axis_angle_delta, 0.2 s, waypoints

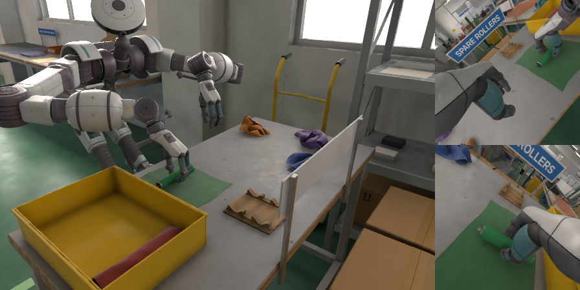R 784 -276 886, 0 0 -100, 100 -2 0, 30, tips 21 32 153, 30 81 155, 6 82 154. L 708 0 993, 0 0 -100, -94 34 0, 40, tips 21 -28 153, 30 -88 155, 6 -89 154. Base. Camera 1516 -961 1465, -56 71 -42, 78 62 1

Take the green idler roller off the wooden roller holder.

right position: 0.0 0.0 -0.3; rotation: -0.05 1.00 0.03 0.3; gripper: 1.5; thumb: 0.3 2.4 -0.7; index: -0.1 -1.9 -0.6; middle: 0.0 -0.7 -0.3
left position: -0.2 -0.2 0.0; rotation: -0.92 0.33 0.22 0.1; thumb: 0.0 0.0 0.0; index: 0.0 0.0 0.0; middle: 0.0 0.0 0.0
base: 0.0 0.0 0.0
